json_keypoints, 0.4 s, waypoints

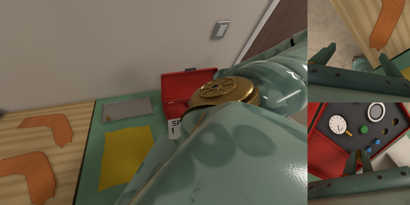R 66 -547 890, 0 1 -100, -98 -20 0, 15. L 455 260 949, 26 0 -97, 0 -100 0, 110. Base. Head -57 48. Camera 114 -66 1359, 36 -56 -74, -84 -54 0
{"right": {"points": [65.8, -548.0, 1009.5, 82.7, -543.7, 889.5, 48.4, -550.6, 889.6]}, "left": {"points": [423.7, 260.0, 1065.0, 455.0, 195.2, 949.0, 454.5, 325.2, 949.1]}, "base": [0.0, 0.0, 0.000], "head": [-0.996, 0.836]}

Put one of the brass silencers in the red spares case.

{"right": {"points": [-9.6, -587.0, 996.0, -0.3, -585.4, 875.9, -20.4, -587.4, 876.1]}, "left": {"points": [423.7, 259.5, 1064.7, 455.0, 194.8, 948.7, 454.5, 324.8, 948.8]}, "base": [0.0, -0.1, 0.000]}
